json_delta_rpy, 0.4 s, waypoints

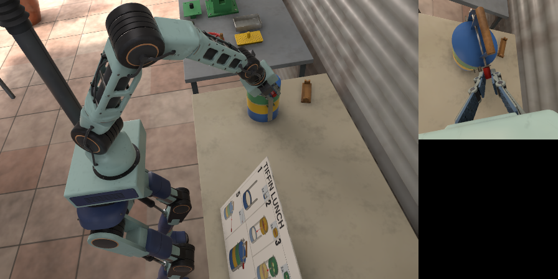R 571 199 185, 41 39 -82, 85 17 50, 16. Base. Camera 354 -596 945, -3 64 -77, 99 -10 -12

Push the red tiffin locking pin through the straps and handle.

{"arm": {"position": {"x": -0.5, "y": 1.4, "z": 0.0}, "rotation": {"roll": 0.1, "pitch": 0.0, "yaw": 0.1}, "grip": 0.25}}
